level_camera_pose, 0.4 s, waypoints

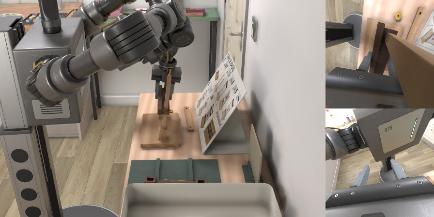R -133 456 1176, -85 51 15, 18 1 98, 60. L -16 692 1409, -14 99 0, 99 14 0, 43. Base. Camera 840, -1 47 88, 100 3 0
R467614544415551515518501598060 L496673602486599500599514500043 B500500500

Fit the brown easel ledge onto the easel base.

L494688602486599500599514500033
